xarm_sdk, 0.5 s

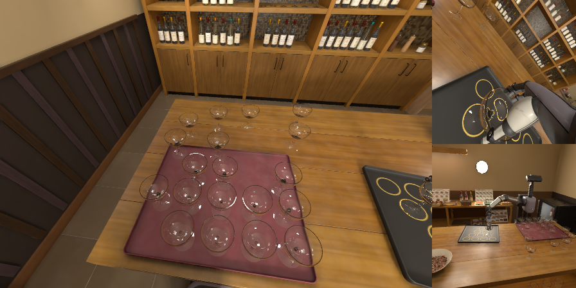R 448 -625 1028, 1 -1 -100, 100 -8 1, 81, tips 8 -9 103, 18 88 104, 3 89 102, -11 85 102. Base. Camera 130 7 1497, 68 9 -72, 13 -99 0
arm.set_servo_cartesian([448.1, -625.3, 1028.4, 179.3, 0.6, 85.4])
arm.set_gripper_position(850)
arm.move_thumb(8.0, -9.0, 103.0)
arm.move_index(18.0, 87.8, 103.7)
arm.move_middle(3.3, 89.3, 102.1)
arm.move_ring(-11.2, 84.8, 102.1)
base.move(0.0, 0.0, 0.0)

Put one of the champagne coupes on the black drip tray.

arm.set_servo_cartesian([448.5, -626.1, 1030.1, 179.3, 0.6, 85.4])
arm.move_thumb(8.0, -12.6, 101.6)
arm.move_index(18.1, 91.7, 102.9)
arm.move_middle(3.3, 93.5, 99.3)
arm.move_ring(-11.5, 89.0, 102.3)
base.move(-0.2, -0.1, 0.0)
